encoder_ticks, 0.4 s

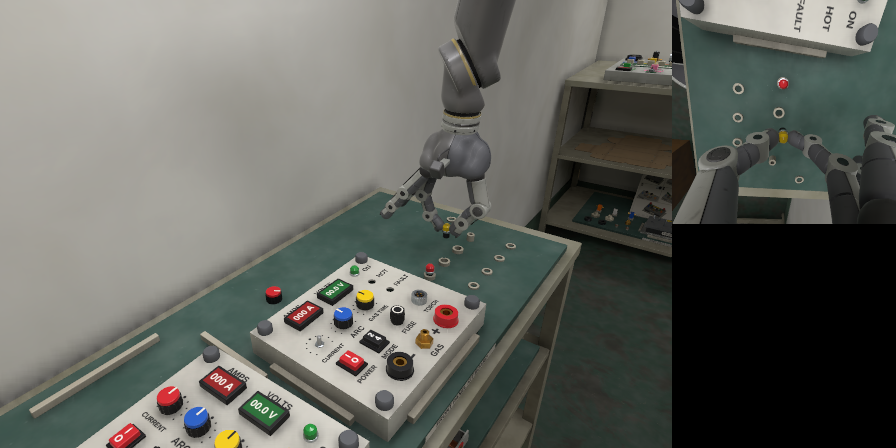R joints 8 44 -14 114 24 26 -59, 527 -166 96, 6 1 -100, 99 11 6, 10, tips 0 -19 175, 30 109 170, 0 14 178, -30 109 170. Torso joints 941. Base. Camera 179 510 501, 60 -65 -48, -75 -66 -5
2143,2553,1891,3346,2316,2340,1381,10,0,-19,175,30,109,170,0,14,178,-30,109,170,941,0,0,2048

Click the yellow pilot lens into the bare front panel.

1873,2572,1746,3360,2468,2385,1775,0,0,-11,173,30,102,173,0,4,173,-30,102,173,941,0,0,2048
